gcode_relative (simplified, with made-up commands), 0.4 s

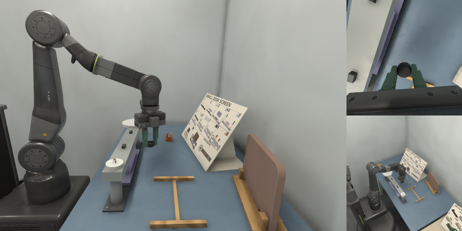R 462 12 119, 0 0 -100, 88 48 0, 30. Base. Camera 507 -652 405, 6 97 -25, 100 -6 3

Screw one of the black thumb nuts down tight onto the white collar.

G91 G1 X-37.2 Y-72.7 Z43.6 A0.2 B-0.1 C6.5 S1.3
